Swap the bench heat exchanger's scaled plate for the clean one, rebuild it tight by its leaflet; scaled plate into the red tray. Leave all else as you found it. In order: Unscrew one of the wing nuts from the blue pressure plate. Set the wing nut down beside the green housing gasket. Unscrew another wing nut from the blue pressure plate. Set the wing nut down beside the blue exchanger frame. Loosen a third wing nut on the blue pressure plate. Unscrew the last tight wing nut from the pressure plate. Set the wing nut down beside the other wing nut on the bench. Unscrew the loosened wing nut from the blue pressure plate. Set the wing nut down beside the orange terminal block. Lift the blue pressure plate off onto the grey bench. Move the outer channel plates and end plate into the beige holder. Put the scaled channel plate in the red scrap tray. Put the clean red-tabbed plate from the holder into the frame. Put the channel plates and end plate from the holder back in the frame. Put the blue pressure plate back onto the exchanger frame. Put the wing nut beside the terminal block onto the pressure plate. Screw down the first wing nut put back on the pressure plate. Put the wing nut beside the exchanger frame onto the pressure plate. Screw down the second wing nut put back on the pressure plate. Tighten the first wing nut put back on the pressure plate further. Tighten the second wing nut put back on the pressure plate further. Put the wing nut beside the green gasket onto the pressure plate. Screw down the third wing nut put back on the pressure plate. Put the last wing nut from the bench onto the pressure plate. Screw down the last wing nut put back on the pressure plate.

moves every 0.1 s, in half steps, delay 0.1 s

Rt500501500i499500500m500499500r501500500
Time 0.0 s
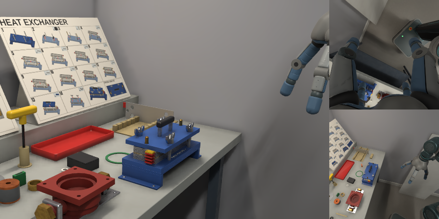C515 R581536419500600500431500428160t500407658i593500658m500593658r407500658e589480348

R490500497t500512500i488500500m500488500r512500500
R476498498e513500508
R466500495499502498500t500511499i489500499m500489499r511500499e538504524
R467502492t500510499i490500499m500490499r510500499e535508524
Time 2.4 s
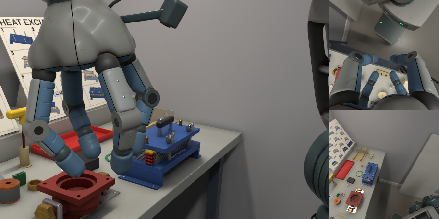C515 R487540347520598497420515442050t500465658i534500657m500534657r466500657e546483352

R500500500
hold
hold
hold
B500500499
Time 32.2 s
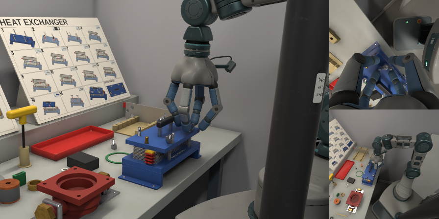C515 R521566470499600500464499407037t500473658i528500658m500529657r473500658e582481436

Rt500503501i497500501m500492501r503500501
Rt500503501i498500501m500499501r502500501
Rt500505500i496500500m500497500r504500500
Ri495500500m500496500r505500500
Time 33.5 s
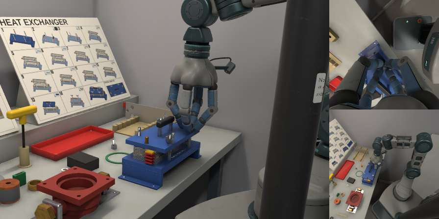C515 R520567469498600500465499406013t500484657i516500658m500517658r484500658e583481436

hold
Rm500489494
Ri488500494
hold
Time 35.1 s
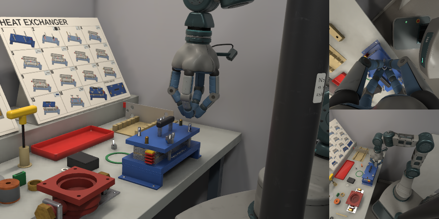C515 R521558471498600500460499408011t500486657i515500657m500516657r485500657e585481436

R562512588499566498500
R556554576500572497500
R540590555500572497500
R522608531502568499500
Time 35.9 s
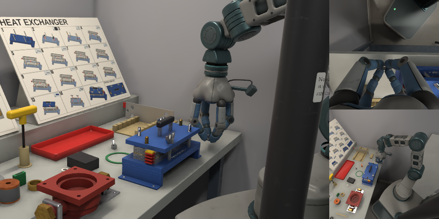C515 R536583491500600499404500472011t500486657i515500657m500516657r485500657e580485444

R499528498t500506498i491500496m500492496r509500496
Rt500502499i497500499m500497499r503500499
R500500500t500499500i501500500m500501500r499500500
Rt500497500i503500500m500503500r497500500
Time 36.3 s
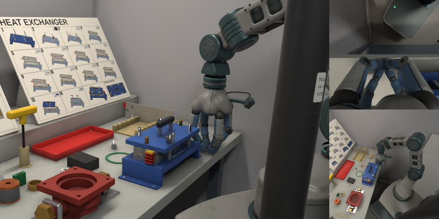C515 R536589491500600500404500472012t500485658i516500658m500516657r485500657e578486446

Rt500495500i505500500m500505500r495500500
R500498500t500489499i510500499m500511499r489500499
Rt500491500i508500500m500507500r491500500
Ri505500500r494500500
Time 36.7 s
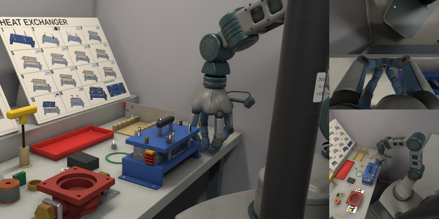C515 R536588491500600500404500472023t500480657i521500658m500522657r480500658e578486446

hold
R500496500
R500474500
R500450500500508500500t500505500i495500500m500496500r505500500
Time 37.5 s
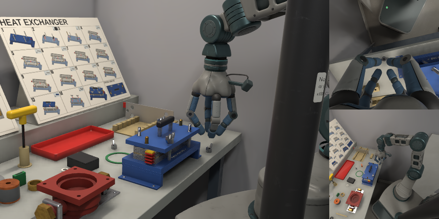C515 R536575491501600499400501505025t500478658i521500657m500522657r478500658e581484443

R475430493496618491500t500501500i498500500m500499500r502500500
R465436489497618490500t500504498i494500497m500494498r506500497
R451454484497616490500t500501500i499500500m500498500r501500500
R440472479499614488500
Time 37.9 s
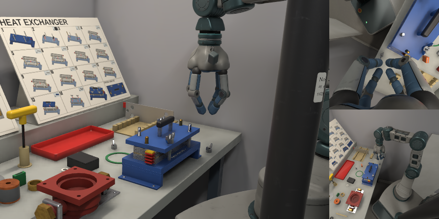C515 R531560489504600495439507579018t500482657i518500657m500519657r482500657e580483443

R432488478501614487500e456508528
R428498476501618487500e451508531
R427504474502618486500e445504530
R428508476503618483500e441502528
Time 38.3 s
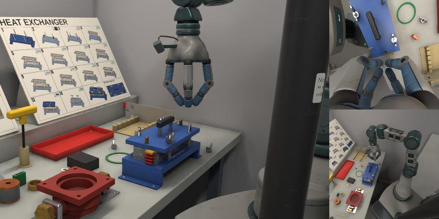C515 R518556484507599491517508598016t500483658i517500657m500518657r482500657e571484448

R433522477503618483500
R447536482503614483500
R469546488503576488500
R489546495
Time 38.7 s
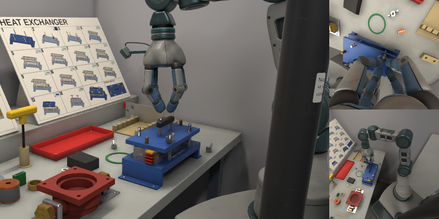C515 R504560479509599486585499552016t500483658i517500657m500518657r482500657e559484453

R502528499500506500500
R503510500
hold
hold
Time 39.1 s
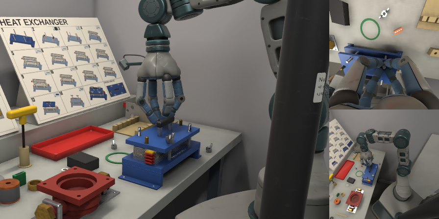C515 R503567479510598485592497540016t500482658i517500657m500518657r482500657e556485454

R500500500498456507500
R500498500493414515500
R502498499490394517500t500500499
R502500499489392515500
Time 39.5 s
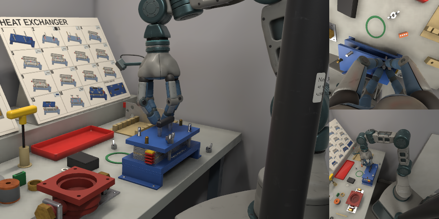C515 R503567479509599486576502565019t500481658i517500658m500519658r483500657e557485454

R502500499491392514500m500498500
R500500500490392517500t500502499e505512504
R500500500490392517500t500503499
R500500500489392515500
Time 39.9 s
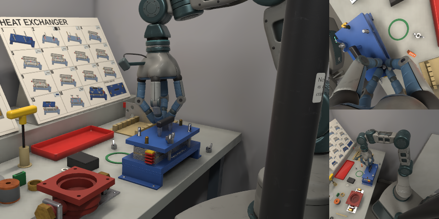C515 R503567479509599486509513599020t500480658i517500658m500519658r483500657e557486454

R500500500489392515500t500504499m500497499
R500500500489392515500
R502500499489392515500t500503499e502518506
R502502499489392515500
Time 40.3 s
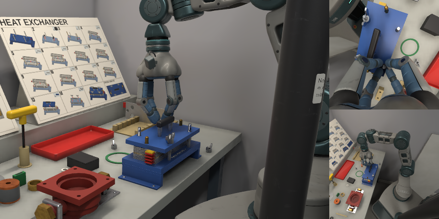C515 R503567479509598485436517575018t500482658i517500658m500519658r483500657e558488455

R500500500490392517500
R500500500490392517500t500502499m500495498
R500500500490394517500
R500500500489394515500
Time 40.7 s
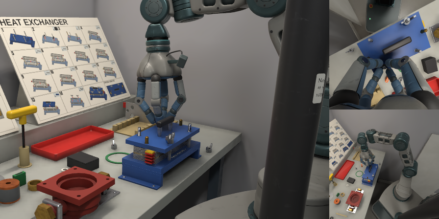C515 R503567479509598485401511507018t500483657i517500658m500520658r483500657e558491456

R500500500489392515500m500494497
R500502500490392517500
R500502500490394517500m500494497
R500502500491394514500i501500500m500494497
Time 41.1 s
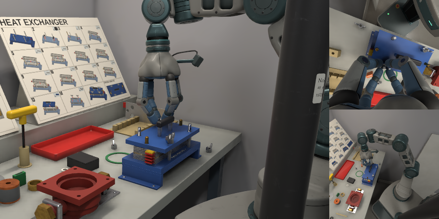C515 R503567479509598485424498435017t500483657i517500657m500519658r483500657e558495457

R500500500491394514500t500501500m500494497
R500500500489394515500
R500500500489394515500m500494497
R500500500489394515500
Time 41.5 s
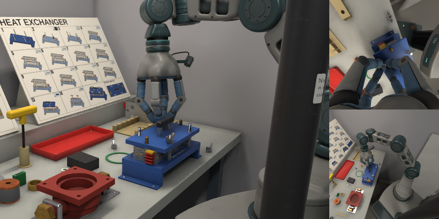C515 R503567479510599486492487401017t500483657i518500657m500518658r483500657e556499461

R500500500489394515500m500494497e493504510
R500502500489402513500e498502501
R502502499493436508500m500494497
Rm500495498
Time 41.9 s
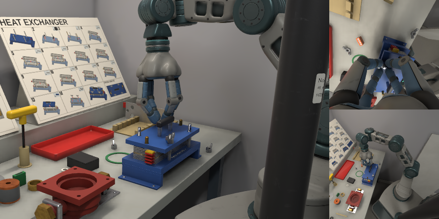C515 R503567479510599486562483424015t500483657i518500657m500517657r483500657e554500463

R500500500498496501500
hold
hold
R500494500503518498500t500498499i502500500m500498498r497500500
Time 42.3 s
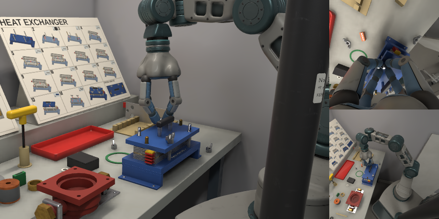C515 R503567479510598486571483431015t500482658i518500657m500517657r483500657e554500463

R500488500504534495500
R500478500502528496500t500498500m500500499
R500472500502518499500i499500500r501500500
R501470494506546495500t500503499i494500498m500498500r506500498
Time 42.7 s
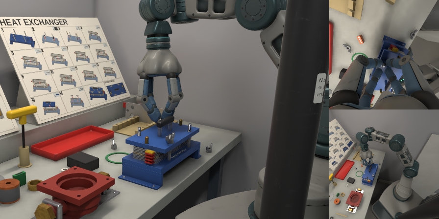C515 R503564479510598486558483420016t500481657i519500657m500515655r480500657e554497462

R502472489513586491500t500502500i498500500m500502502r502500500
R504476482515606489500t500502499i497500498m500499500r503500498
R505482476514610492500t500498501i502500501m500503502r499500501
R505488474515612494500t500502500i497500499m500497499r504500499
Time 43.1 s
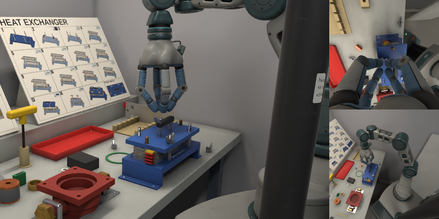C515 R503559477508599488510488401015t500482657i516500657m500516656r483500657e559492457

R506492471514612495500t500505498i492500497m500493497r508500497
R505494469512612496500t500507497i489500495m500489495r511500495
R505496469510612497500t500498501i504500502m500504502r496500502
R505496469510612497500e524476455
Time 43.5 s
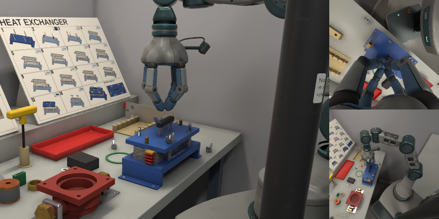C515 R504557471504600493434498425007t500486655i511500655m500512655r489500655e565491446

R504498472509610498500
R505500474508610501500
R506500471507612502500m500501500e526480478
R506498468508612504500r499500500e528474487
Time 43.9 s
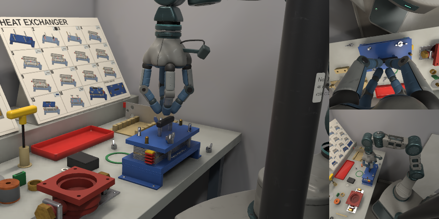C515 R505557465501600498400501496016t500482657i517500657m500517658r483500658e571487438

R504500472505612504500e526478491
R505500469505612506500e524484492
R506500468503612508500e524488495
R505500469503612510500e524490499
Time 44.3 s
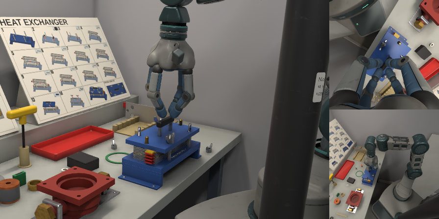C515 R507556459498600503429496570017t500482657i517500658m500518657r482500658e576482435

R506502471501612512500e522492503
R506504471501612512500e521494505
R504506472499612513500e518496507
R504510472499612516500e515498511
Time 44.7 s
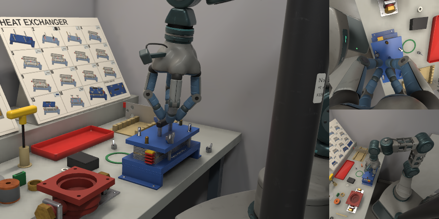C515 R508557453494600508503492600017t500482657i517500658m500518657r482500658e581481436

R505514474497612517500e513498515
R505518479497612517500e507500517
R502524486497604517500
R500534493498566511500
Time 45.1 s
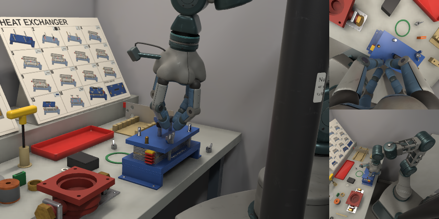C515 R509560448491599513575498566017t500482657i518500658m500518657r482500658e584480438

R500540497498526504500
R500528500
hold
hold
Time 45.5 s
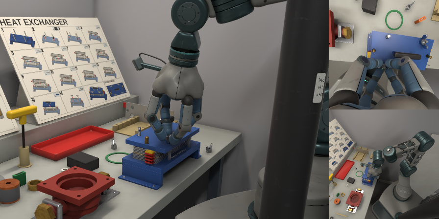C515 R509567447491599515591502541017t500482657i518500658m500518657r482500658e583480438

Rt500501500
R500500500502492499500
R500500500505454494500
R500500500509414488500
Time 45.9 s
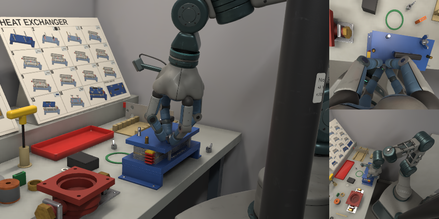C515 R509567447491598515590502543017t500482658i518500658m500518657r482500658e583480438

R500500500511392485500t500502499
R502500499510386483500
R502500499511386482500t500502499m500498499
R501500502511386482500t500502499m500497499
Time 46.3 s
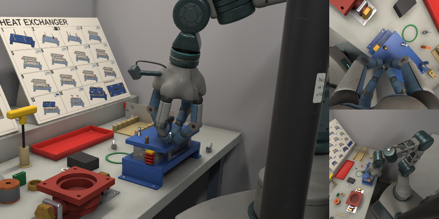C515 R509567447490598515541491591019t500482658i517500658m500520658r482500658e583480440

R501500502511386482500
R500500500510386483500m500496499
R500500500511386485500m500496498
R500500500513386483500m500495498
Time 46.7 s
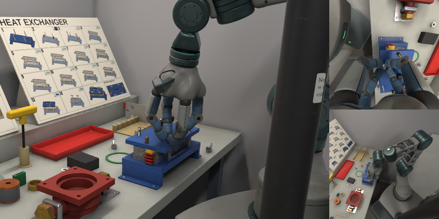C515 R509567447490599514461483590019t500482657i517500658m500520658r482500658e583481442

R498502501513386483500
R500502500511386482500
R499500498510386483500m500496498
R499500498511386482500t500502500
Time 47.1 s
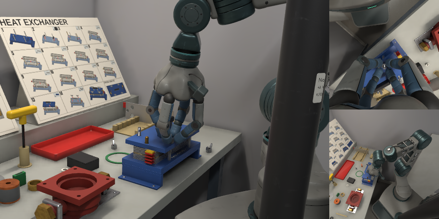C515 R509567447490598514406486531017t500482657i517500658m500518658r482500658e583482444

R499500498511386482500
R502500499511386482500
R502502499511388482500t500503499
R502502499513386483500
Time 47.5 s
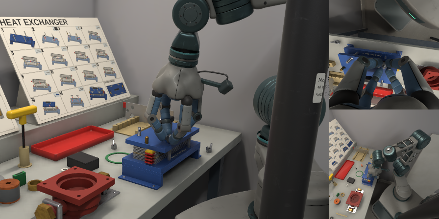C515 R509567447491599514413499451017t500482658i517500658m500518657r483500657e583482445

R502502499511386482500t500503498
R502500499510386483500
R500502500510388483500
R500500500511394485500m500497500
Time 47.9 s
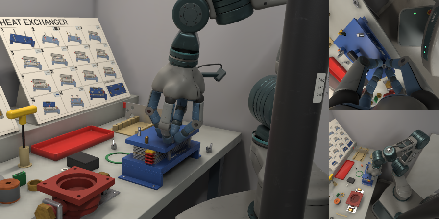C515 R509567447491599514476512404016t500482658i517500658m500517657r482500657e583483446

R500500500508432491500
Rm500498500
R500500500502496499500
hold
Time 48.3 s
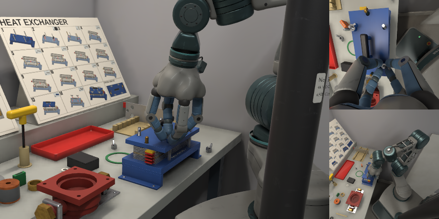C515 R509567447490598515526517405016t500482657i517500658m500517657r482500657e583483447

hold
R502494499498518504500t500500499i503500500m500501499r498500500e504496495
R500488500496534505500m500502499
R500478500498528504500i502500500r498500500
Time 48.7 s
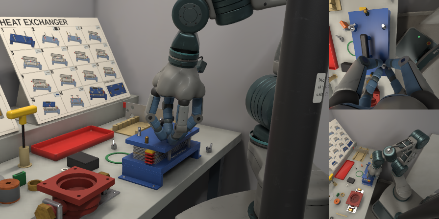C515 R509566447491599515522516404016t500482657i518500658m500517657r482500657e582483447

R500472500498518504500i498500500m500499500r501500500
R500476500496546508500t500502499i493500497m500494498r507500497
R503482500491584512500t500498501i499500500m500502501r501500500
R498486501491604514500t500501500i496500498m500498499r504500498
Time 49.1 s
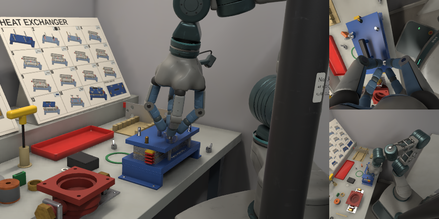C515 R509561447490598515497514401015t500483656i518500657m500517656r482500657e584483447

R498488501489608515500t500497501i502500501m500503501r498500501
R500488500490610517500t500502499i497500499m500497499r503500499
R500488500489610515500t500504498i493500497m500492497r507500497
R500488500489610515500t500507497i490500495m500489495r510500495
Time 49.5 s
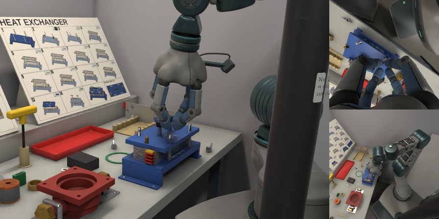C515 R509559447491598514427503431016t500482657i516500656m500517656r484500656e584483447

R500490500489608515500
R500496500490608517500t500497502i506500503m500506503r493500503
R500506500490610517500e503496490
R500512500489610515500
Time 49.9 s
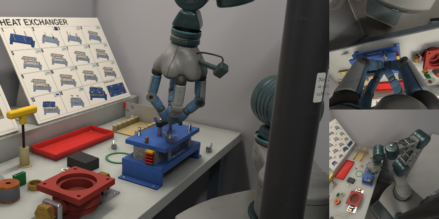C515 R509557447490599514401490503007t500486655i511500654m500512655r489500654e584483447

R502512499489610515500t500498501
R500512500490608517500r499500501
R500512500489608518500
R500512500489610518500
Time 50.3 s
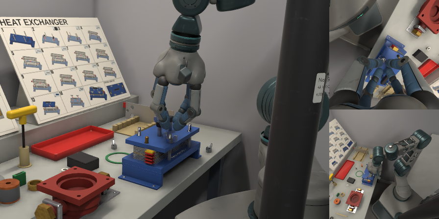C515 R509559447491598515435483574016t500482657i517500657m500517657r482500657e584482445

R500514500489602515500
R500528500493566510500
R502536499
R500526500
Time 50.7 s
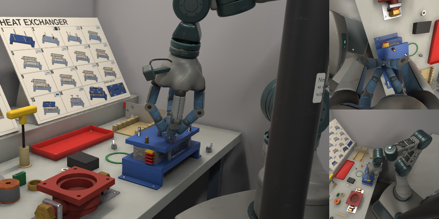C515 R509563447490598514497485599016t500482657i517500657m500517657r482500658e584481444

R500510500
hold
R500500500500500500500
R500500500500498500500
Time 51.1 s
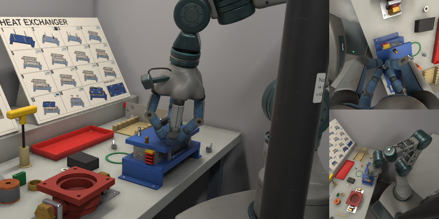C515 R509567447490598514499485599016t500482657i517500657m500517657r482500658e583481444

R498500501502484496500
R501498502504466495500
R498498501507436490500
R500500500509410486500
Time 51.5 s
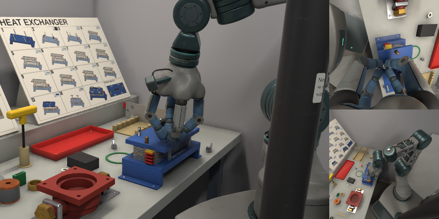C515 R509566447490598514481484597016t500482657i517500657m500517657r482500658e583481444

R500500500510396483500
R500500500510392483500t500501500
R500502500511392485500
R500500500511392485500
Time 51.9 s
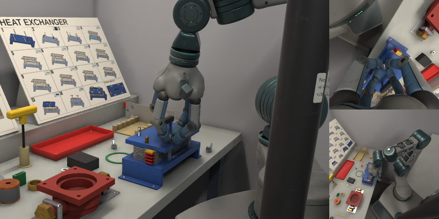C515 R509566447490598515419484557018t500481658i517500657m500518658r482500658e583482445

R500500500510392483500
R499500498510394483500
R499500498510394483500m500498499
R500500500511392485500t500502499
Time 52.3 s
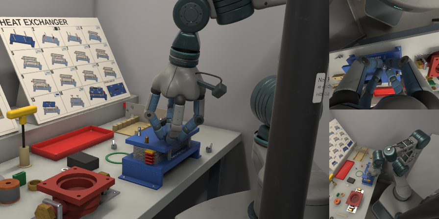C515 R509566447490599514402493483018t500481658i517500657m500519658r482500658e583482446

R500502500511392485500
R500502497508400484500t500496499i507500500m500504499r494500500
R496502495499434486500t500482499i518500500m500518499r479500500
R492502493492474489500t500479499i518500500m500522499r482500500
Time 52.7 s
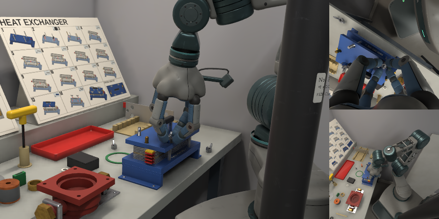C515 R508567447491599513438505422022t500479657i520500657m500520657r480500658e583483447

R490500490486496491500t500482499m500519499
R487498489483500490500t500495500m500506500
R490498493487500492500t500502501m500499501
R489498495491502494500
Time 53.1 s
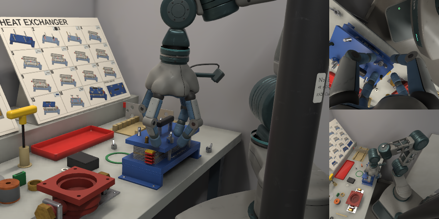C515 R506567444498600503443501418059t500461657i536500657m500539657r464500658e578482443

R476500498
R458500496497500500500t500503500
R454500484
R466500470t500505499
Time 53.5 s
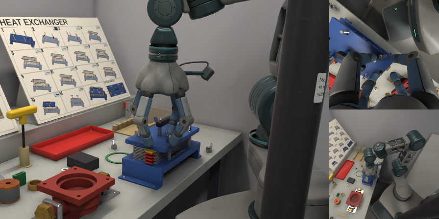C515 R501567443501600500442500418057t500461658i536500657m500536658r464500658e571481443

R487498462
R506500461t500507498
R528502470t500507498
R543502484
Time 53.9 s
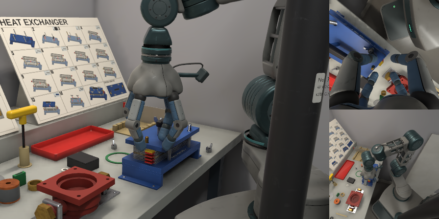C515 R499567436500600500443500418053t500465657i536500657m500536658r464500658e568481443

R546502506
R541502522t500498501
R528502521t500496502
Rt500494502
